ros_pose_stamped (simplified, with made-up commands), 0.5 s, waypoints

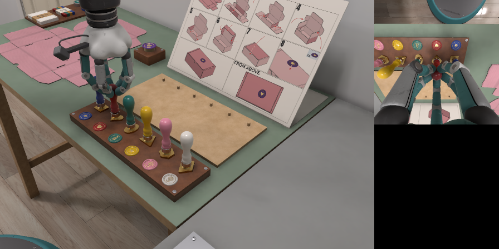R 475 -86 103, 0 0 -100, 65 76 0, 16, tips 0 -16 145, 15 -5 145, 9 14 145, -9 13 146, -16 -5 145. Camera 248 -753 527, 43 67 -61, 85 -53 1
pose: {position: {x: 0.4754, y: -0.0858, z: 0.1029}, orientation: {x: 0.347, y: 0.938, z: 0.001, w: 0.002}}
gripper: {position: 0.0165}
thumb: {thumb_x: 0.0000, thumb_y: -0.0163, thumb_z: 0.1453}
index: {index_x: 0.0154, index_y: -0.0053, index_z: 0.1449}
middle: {middle_x: 0.0091, middle_y: 0.0136, middle_z: 0.1455}
ring: {ring_x: -0.0094, ring_y: 0.0131, ring_z: 0.1455}
little: {little_x: -0.0158, little_y: -0.0049, little_z: 0.1451}

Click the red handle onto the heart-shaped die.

pose: {position: {x: 0.4730, y: -0.0855, z: 0.0832}, orientation: {x: 0.347, y: 0.938, z: 0.000, w: 0.001}}
gripper: {position: 0.0314}
thumb: {thumb_x: 0.0000, thumb_y: 0.0158, thumb_z: 0.1192}
index: {index_x: -0.0256, index_y: 0.0087, index_z: 0.1047}
middle: {middle_x: -0.0165, middle_y: -0.0224, middle_z: 0.1029}
ring: {ring_x: 0.0168, ring_y: -0.0231, ring_z: 0.1024}
little: {little_x: 0.0253, little_y: 0.0082, little_z: 0.1048}
